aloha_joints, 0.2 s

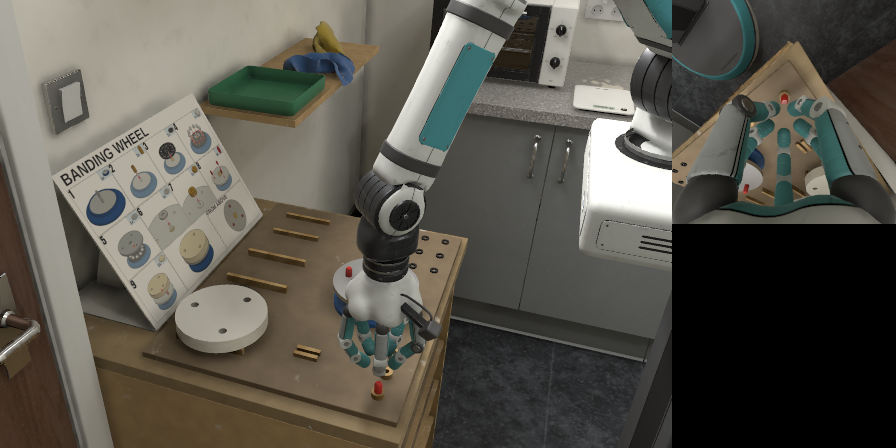R joints -43 39 116 -1 25 46, 398 312 937, 0 -1 -100, 100 -4 0, 26, tips 0 -21 147, 20 -6 147, 12 17 147, -12 17 146, -20 -6 147. Torso joints 823. Base. Camera 231 990 1562, 28 -81 -51, -94 -34 2
[-0.747, 0.680, 2.026, -0.018, 0.439, 0.802, 0.16, 0.000, -0.021, 0.147, 0.020, -0.006, 0.147, 0.012, 0.017, 0.147, -0.012, 0.017, 0.146, -0.020, -0.006, 0.147, 0.823, 0.000, 0.000, 0.000]

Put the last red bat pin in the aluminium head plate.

[-0.749, 0.706, 2.018, 0.012, 0.416, 0.749, 0.16, 0.000, -0.020, 0.147, 0.020, -0.007, 0.147, 0.011, 0.016, 0.147, -0.013, 0.017, 0.146, -0.020, -0.006, 0.147, 0.823, 0.000, 0.000, 0.000]
